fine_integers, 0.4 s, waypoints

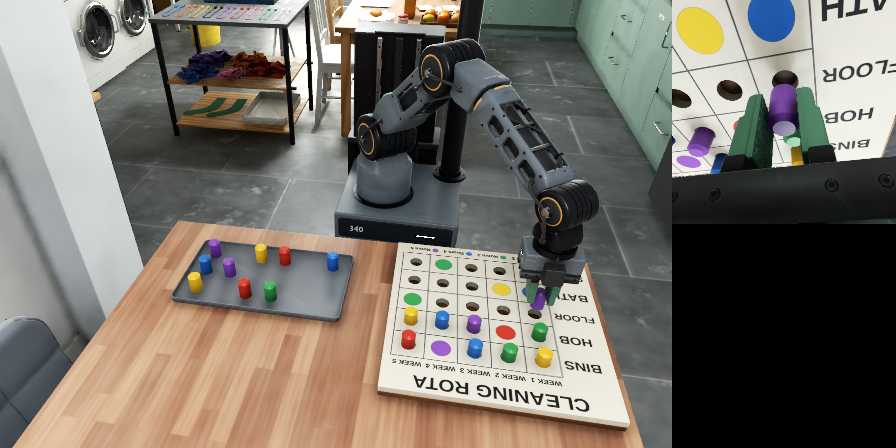R 471 337 1009, 0 0 -100, -3 100 0, 23. Base. Camera 1215 131 1665, -79 -18 -59, -21 98 -1
47112,33717,100852,434,-31400,30,2274,0,0,0

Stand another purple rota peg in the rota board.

47203,33854,100080,473,-31435,22,0,2,-1,-1
